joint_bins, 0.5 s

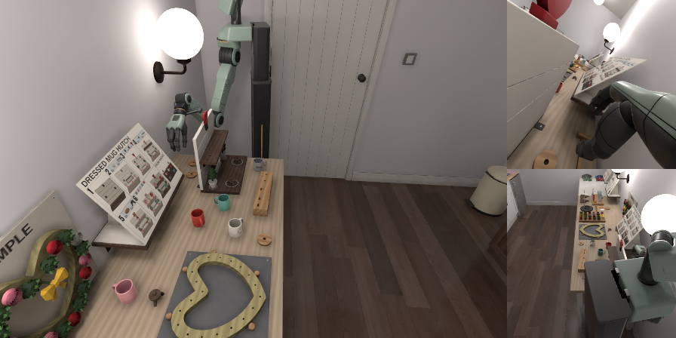R joints -58 27 109 18 -82 -8, 351 604 188, 0 35 -94, 27 90 34, 71, tips 20 11 149, 31 101 150, 8 101 150, -13 48 80. Torso joints 549. Base. Camera 62 1828 896, -6 -81 -58, -100 7 -1

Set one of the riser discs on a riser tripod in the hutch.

119 131 78 129 121 83 156 128 128 128 128 128 128 128 128 128 128 128 128 128 128 128 128
